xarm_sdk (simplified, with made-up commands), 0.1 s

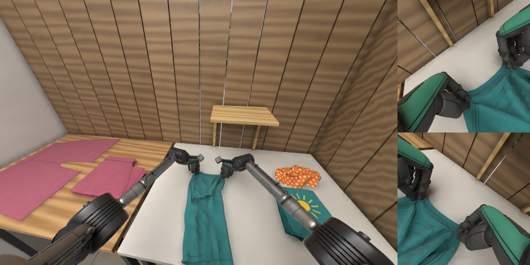R 641 -38 817, -8 18 -98, 98 18 -5, 0, tips 17 40 124, 22 52 126, 5 50 125, -13 47 122, -27 49 110. L 645 111 818, -8 -18 -98, -98 20 5, 0, tips 15 -38 125, 22 -51 126, 4 -51 126, -13 -47 122, -28 -49 110. Base. Camera 117 14 1392, 85 13 -50, 15 -99 -1
right.set_servo_cartesian([640.5, -38.2, 817.1, -177.1, -11.2, 99.8])
right.set_gripper_position(0)
right.move_thumb(16.5, 39.9, 124.2)
right.move_index(22.3, 51.5, 125.9)
right.move_middle(5.3, 50.0, 125.0)
right.move_ring(-12.8, 46.8, 121.9)
right.move_little(-27.2, 49.4, 109.5)
left.set_servo_cartesian([644.7, 111.1, 817.6, 177.2, -10.9, -101.0])
left.set_gripper_position(0)
left.move_thumb(14.8, -38.1, 124.6)
left.move_index(22.0, -51.0, 125.9)
left.move_middle(4.3, -51.3, 125.8)
left.move_ring(-13.0, -47.1, 121.9)
left.move_little(-27.9, -48.6, 109.7)
base.move(0.0, 0.0, 0.0)

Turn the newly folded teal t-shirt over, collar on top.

right.set_servo_cartesian([638.0, -38.5, 824.2, -177.6, -11.2, 99.4])
right.move_thumb(20.9, 77.3, 102.8)
right.move_index(18.5, 29.7, 115.1)
right.move_middle(5.1, 40.1, 119.6)
right.move_little(-27.2, 49.3, 109.5)
left.set_servo_cartesian([641.6, 111.6, 823.7, 177.7, -10.7, -100.6])
left.move_thumb(20.6, -77.9, 102.3)
left.move_index(18.2, -27.5, 113.8)
left.move_middle(5.0, -39.4, 119.1)
base.move(0.1, 0.0, 0.0)
